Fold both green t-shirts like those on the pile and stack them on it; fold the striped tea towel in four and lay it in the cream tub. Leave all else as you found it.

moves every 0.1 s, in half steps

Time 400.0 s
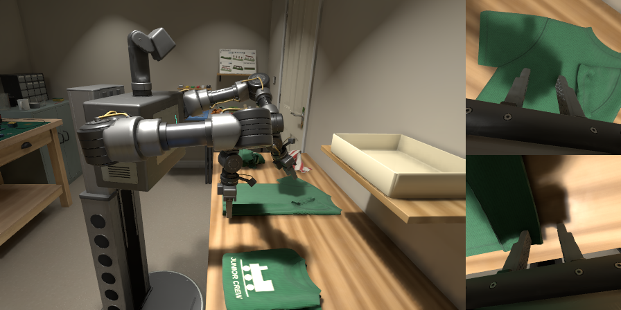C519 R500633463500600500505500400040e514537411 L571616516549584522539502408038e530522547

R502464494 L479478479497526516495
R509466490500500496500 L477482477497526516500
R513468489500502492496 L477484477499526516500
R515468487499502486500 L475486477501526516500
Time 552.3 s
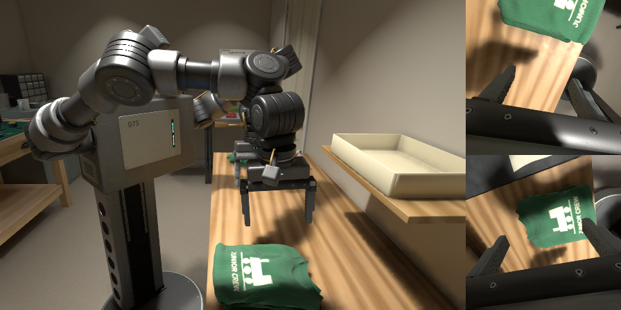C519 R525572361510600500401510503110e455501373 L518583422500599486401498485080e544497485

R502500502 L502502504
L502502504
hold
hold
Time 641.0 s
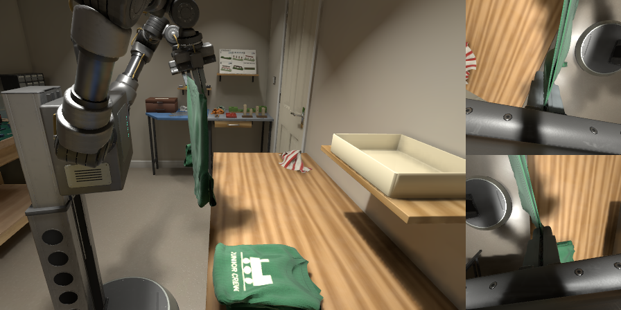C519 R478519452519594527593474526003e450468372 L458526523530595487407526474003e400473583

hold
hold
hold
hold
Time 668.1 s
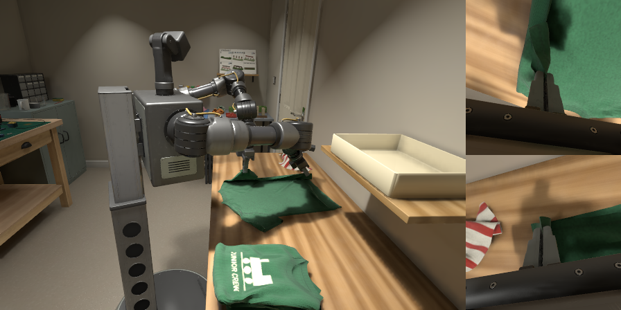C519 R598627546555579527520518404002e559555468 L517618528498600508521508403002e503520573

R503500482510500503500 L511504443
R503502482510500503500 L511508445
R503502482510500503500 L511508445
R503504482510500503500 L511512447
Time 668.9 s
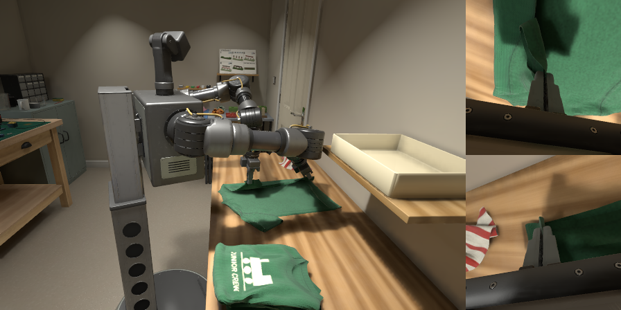C519 R599628539553576537520532407002e564558453 L522623506498600507521507402002e509525554

R503510482510500503500 L511532453494500498500
R503514488510500503500 L508536456494500498500
R503516488510500503500 L506540464494500498500
R500518492512500503500 L506546472492500498500
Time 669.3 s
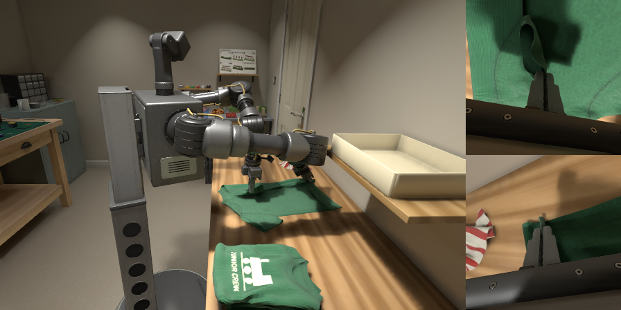C519 R600631536552574542519538409002e565561447 L523630498499600503521503402002e511531549

R500518494512500503500 L503548480492500498500
R500514498 L503534488
L500516496
hold
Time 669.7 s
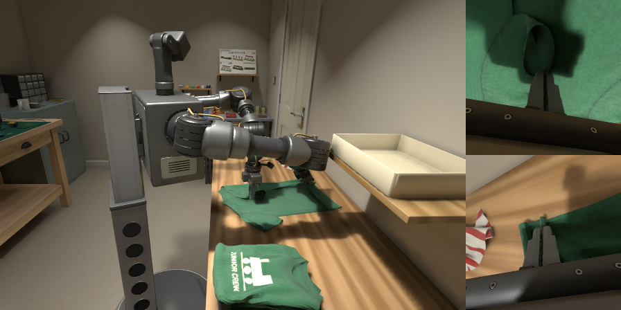C519 R600633536551573545518542411002e565564443 L524635496500600500521500402002e511537548

hold
hold
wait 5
R498498498496500498510 L500500498498500500510
R498496494490500495514 L502500494494500500515
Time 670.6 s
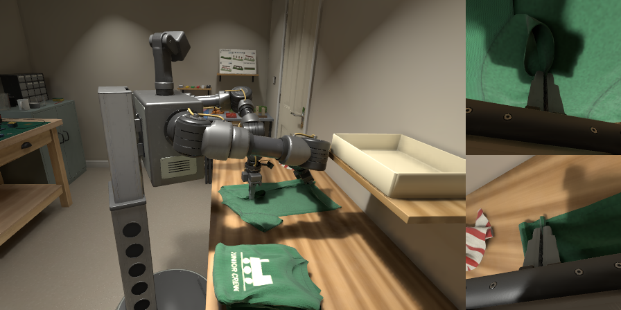C519 R600633536552573544519541411002e565564444 L524635496500600500521500402008e511537548

R498496492486500493500 L503498490
R501494490486502491520 L503498490494500500508
R501496490486502491500 L501498490494500498500
R501496488486502493508 L503498488492500498509
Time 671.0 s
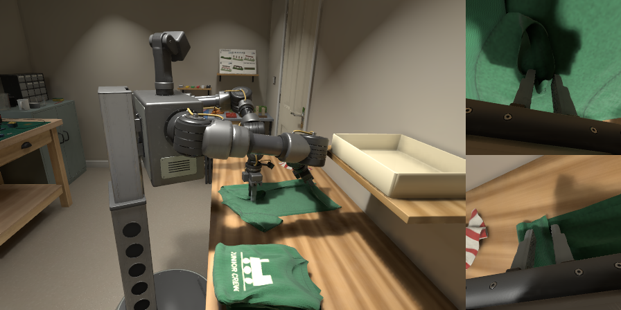C519 R600632534555574539520534408025e565562447 L524635495500600496521497402025e511538550

R501498488486500493500 L503496488492500498500
R503498488486502493503 L503496488492500500500
R503498488484502493500 L503496486492500500500
R501498488484502493500 L503496484492500498503
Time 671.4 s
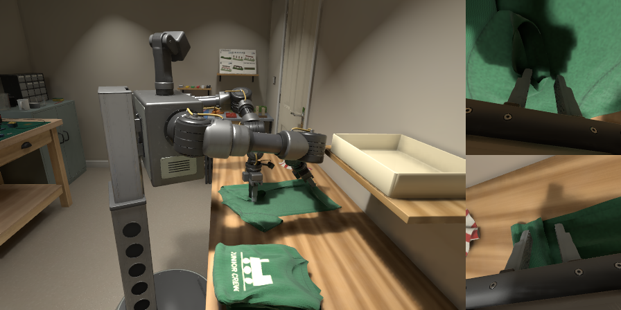C519 R600632532559575531520523405036e564560450 L525634492501600491521491403035e511538552

R501500486484500495500 L503496484490500497500
R501502486486500495503 L503496484488500497500
R503500486486500495500 L503496482488500497500
R501500484484500495500 L503496482488500497500
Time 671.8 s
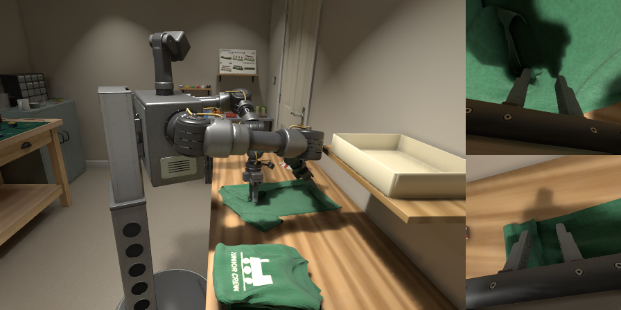C519 R600632529562575524521513403039e564559454 L526634489503599484521484403038e511540554

R503500482484500495500 L503494480490500497500
R501500484486500495500 L505494480490500497503
R501500490490500497500 L503496486
L502500494496500500500
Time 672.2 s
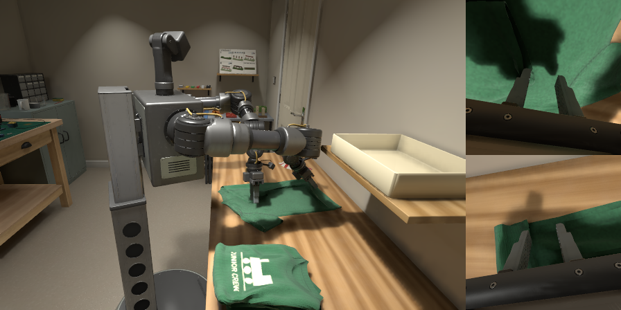C519 R601632526564575517521504402039e563558456 L526633486504598478520478405039e511541556

L500500498
hold
hold
hold
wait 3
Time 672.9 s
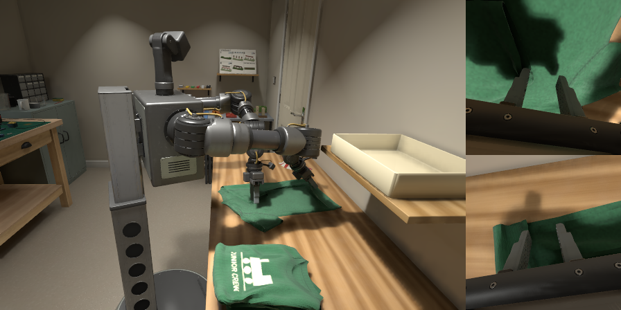C519 R601632526564575517521503402039e563558457 L526633485504597478520477405041e511541556

R494478504498502500507 L495468522508500500504
R488458505494502500500 L494438544516500501500
R482452507494500500500 L494432566518496501500
R476470501496496502500e502472506 L494452576516494499500
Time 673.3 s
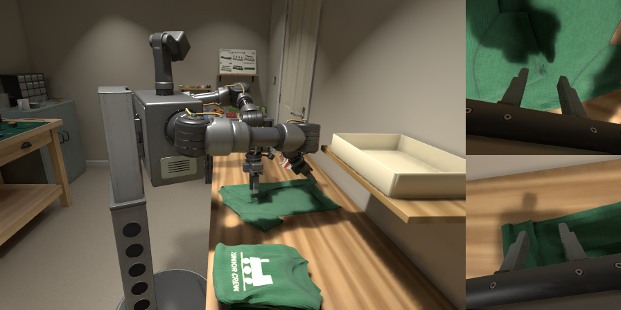C519 R598626527564576514521501402046e562555459 L525624494504599486522486403045e510533557

R478484497498494506500e502478496 L497470588512492497500
R478492493498492508500e505476490 L501476596510492495500
R476492493500492508500e507476486 L502482604510490495500
R472494490500492508500e507474486 L500486606510490495500
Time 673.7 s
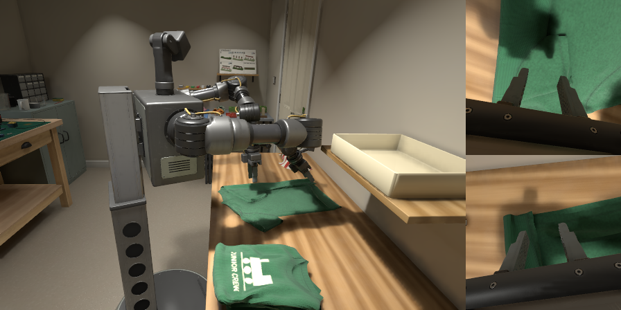C519 R594624526560579517526501403046e563550458 L526619512508599493527491404045e506526569

R470496490500494508500e505476490 L502490606508490492500
R475498489500494508500e507480488 L506494605508490492500
R475498489500492508500e505478484 L512496603511490491500
R475500489499490510500e507482480 L516500599511488491500
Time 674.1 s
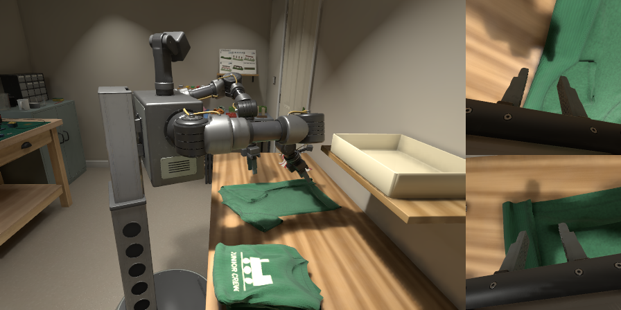C519 R589623524555582519530502405046e564546455 L527618531514599500533495406045e501523582

R472498490499490512500e507486482 L525500596511488489500
R473500488497490512500 L535500596511486487500
R472500490497490512500 L543502597511486487500
R475500489497490510500 L547504593511486487500
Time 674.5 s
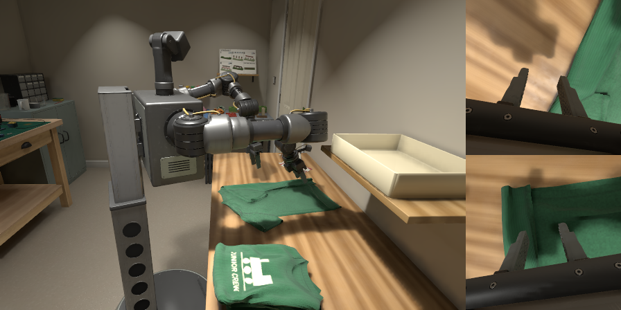C519 R584623522547586522536504407046e565544452 L534618549522597508541498409045e496523591

R475500489499492510500 L553506591511486487500
R477500489499492510500 L553506585509488488500
R482500493500494508500 L537504560506492492500
L517500527
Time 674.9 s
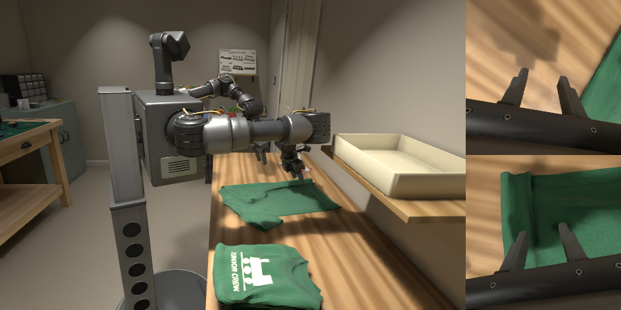C519 R580623520541588523540505409046e566544448 L542619563527595514547500411045e493525597

hold
hold
hold
L500500500
B500500499
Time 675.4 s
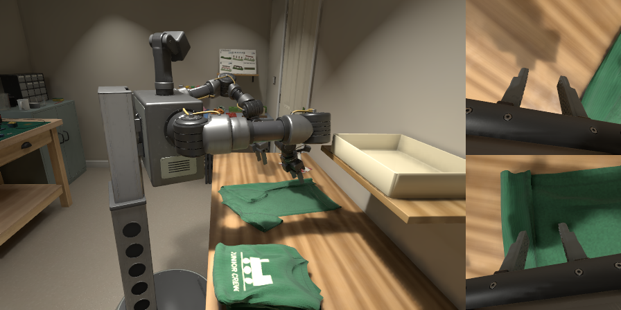C519 R580623520541588523540505409046e566544448 L542619563527595515547500412045e493525597

B500500491
B500500475
R502500496 L500500496 B500500456
R502500492 L502500494 B500500441
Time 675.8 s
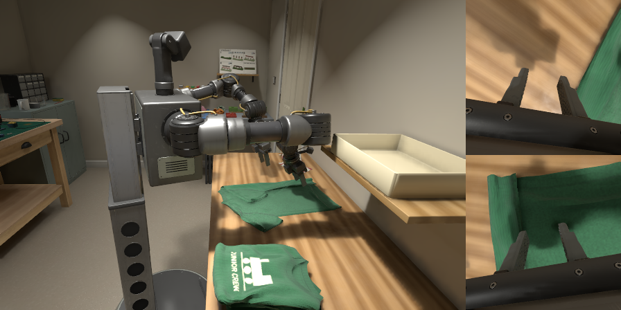C519 R582623511543588520535505406046e564544440 L547619557528595512541500409045e500525593

B500500433
L502498496 B500500430
B500500434
B500500444
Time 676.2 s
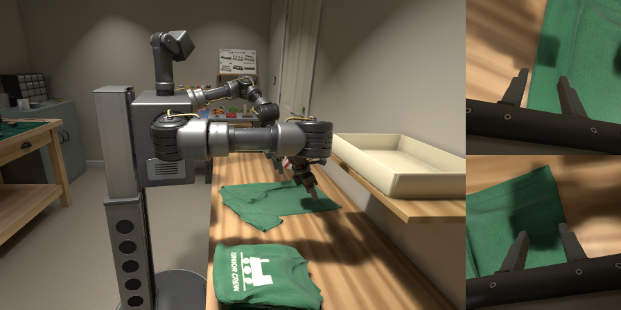C519 R586624480546588512516505401046e554544415 L560619532530595507523500403045e521525577

L498500502 B500500458
R500500502 B500500477
R500500504 L498500506
R500500506
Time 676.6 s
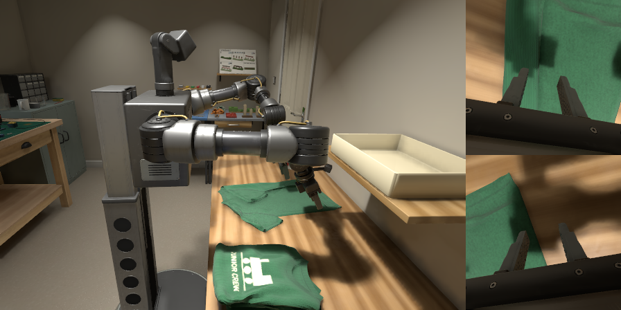C519 R586624467546588509508506400046e549544404 L564619521530595505515501401045e529525569

hold
hold
L500500498
hold
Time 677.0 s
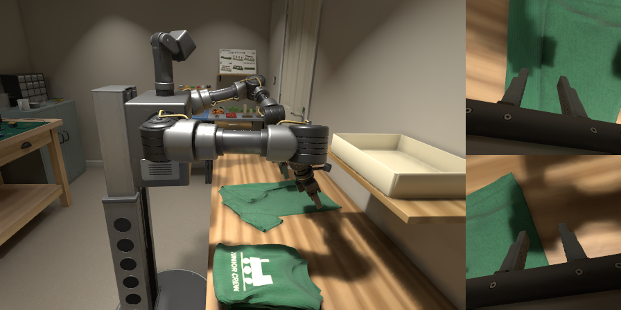C519 R586624468546588509508505400046e549544405 L564619521530595505515500401045e528525570

hold
hold
R470496490500498506500e498474494 L522504493500500492500
R443496479499496514500e497464486 L547510485503500484500
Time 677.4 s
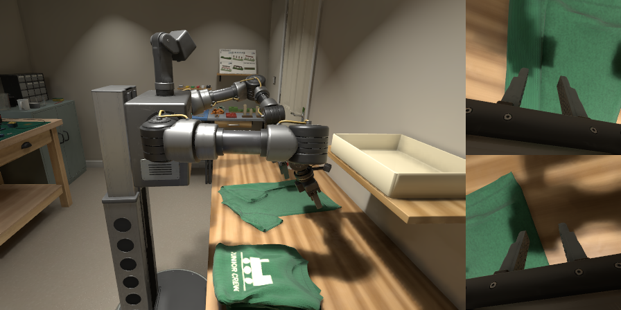C519 R585624469546588509508505400046e549543405 L564619522530595505515500401045e528525569

R424494470497494520500e493456474 L561514475503502478500
R422496468497492522500e493460478 L562516471503502478500
R424498468497492522500e493468476 L562514469503502478500
R426498470497494520500e494478472 L560514467503500478500
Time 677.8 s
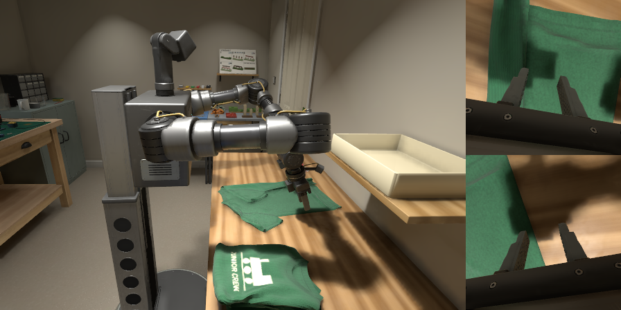C519 R570623463534594509512505401046e547535400 L577622516544590506514500401045e531529562

R430502468497494520500e494492470 L558516465503502480500
R432502466497494518500e494496470 L558516459501504480500
R434504464497496518500e494500470 L557514455501506482500
R436506464497496516500e494502470 L555514449501506484500
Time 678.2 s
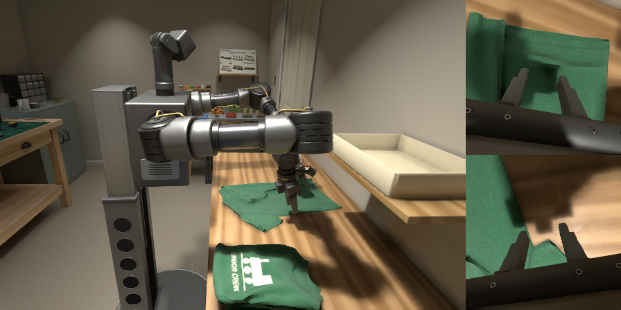C519 R558623456523597508515505401046e546534395 L588625509555584507512500401045e533534554

R436510464497496516500e494504470 L553514445501506484500
R440512465499496516500e492502469 L553514441501506484500
R442512467497496516500e493506474 L550514439501506484500
R448512471497496516500e495508478 L548516439503506486500
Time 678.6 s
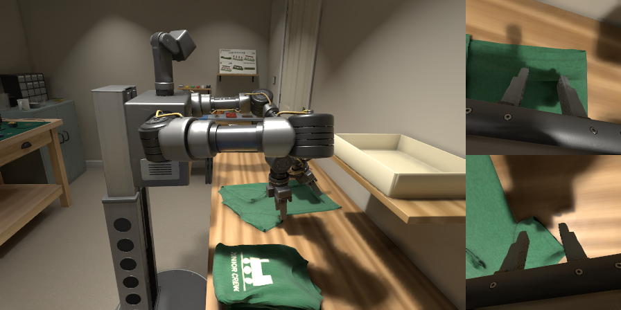C519 R547625451514599508517505402046e545535389 L597628500562579505509500400045e534540543

R451514475497496516500e495510482 L546514438501504488500
R453516477497494516500 L544514436501504490500
R455520477497494516500 L540514436500504492500e493548442
R461516484497494514500 L536510438500504492500e491554449
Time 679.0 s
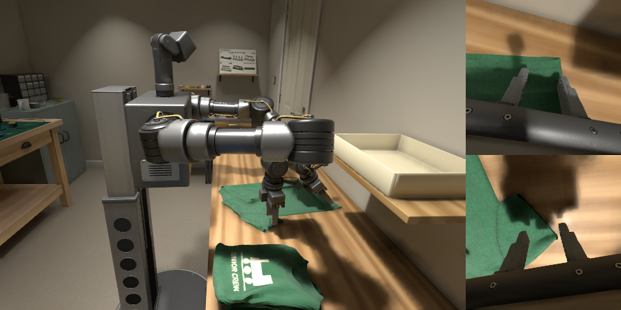C519 R537628445503600506520505402046e544537386 L606631487568574504506500400045e533547530

R474514491 L522508459
R488506497
R498500500
hold
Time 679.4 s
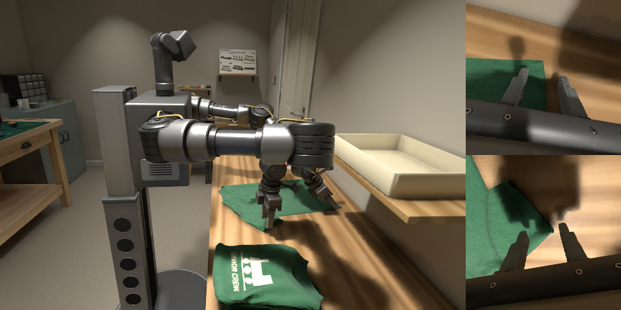C519 R534630444499600505521505402046e544538385 L609632482569572504505500400045e533552526

hold
hold
R500508500 L500504498
R500518500 L500506498502500500500
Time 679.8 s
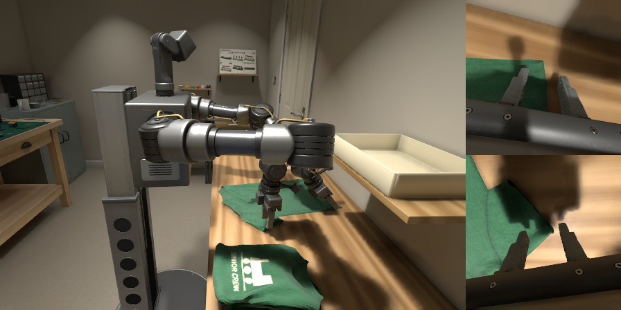C519 R534630444499600505521505402046e544538385 L609632481569572503505500400045e533552526

R498524500 L500510498
R500524500500500502500 L500510498504498500500
R500522500 L500510498e496520492
R500522500 L500510498504500500500e498522500
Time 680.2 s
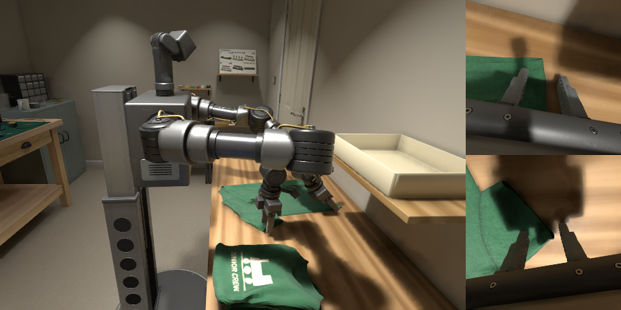C519 R534635444498600505521505402046e544542385 L609634481569572505506502400045e532554524

Le500514504
R500506500
hold
hold
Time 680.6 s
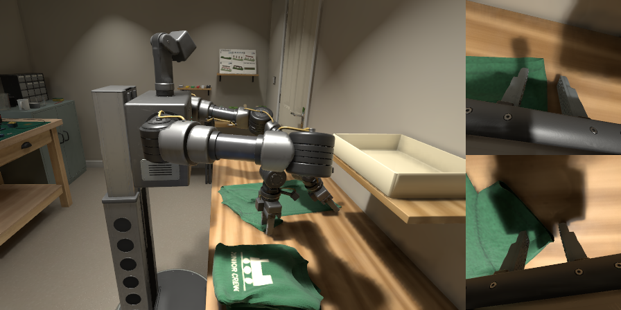C519 R534636444498600505521505402046e545544385 L609635481569572506505503400045e532556524

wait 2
L500500500
R498502500
R498506500 L502502500
R498508500
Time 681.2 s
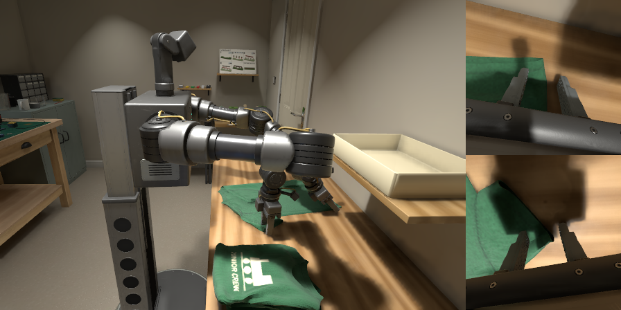C519 R534637444498600505521505402046e545544385 L609635481569572506505503400045e532556524

R500506502 L502502500
R500506502 L502502500
R500506502500500500495 L502502500500500500496
L502502502502500500500
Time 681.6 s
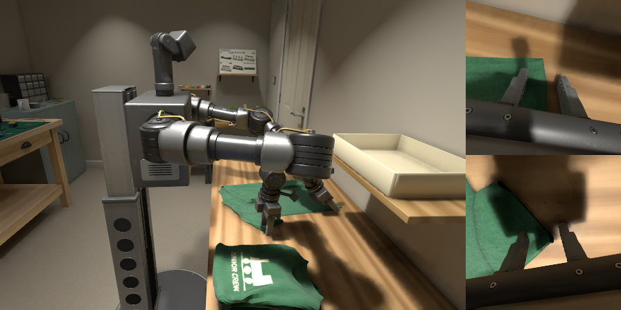C519 R534637444499600505521505402045e545545386 L610635481569572506505503400045e532557524

R500504506500500500491 L502504504504500500491
R497504510502500500500 L502504508
R497504512502500500495 L501504510502500500495
R497504510 L503502510502500500500
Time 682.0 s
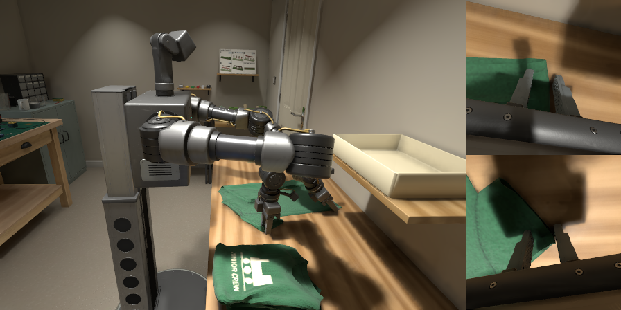C519 R534637445499600505521505402032e545545387 L610636482569572507505505400031e532557524

R498504508502500502495 L504502506502500500496
R498504508504500502500 L502502506504500500500
R498504506504500502495 L502504506504500500494
R498506508 L502504506
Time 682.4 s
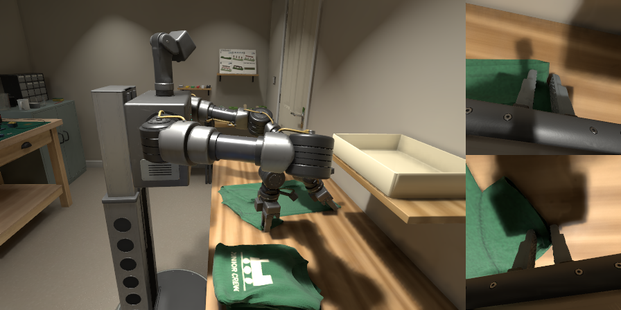C519 R533637446498600507521507402022e545545386 L610636483569572509505507400021e532557523

R500506508504500500495 L502504506502500500496
R497504510 L501504510504498500500
R500504508506500502495 L501504510504500500495
R498506508506498502500 L504504508506500500500
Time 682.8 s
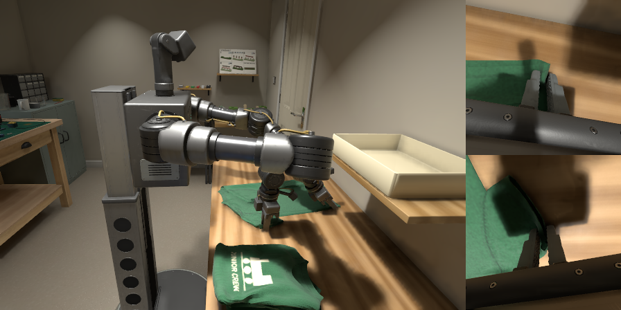C519 R533637447498600509521509403012e545546386 L610636485569571511506509401012e531557523

R498506506508500502496 L504506506506500500496
L502506504
R500504502502500502497
R500506502 L502506502500500502500
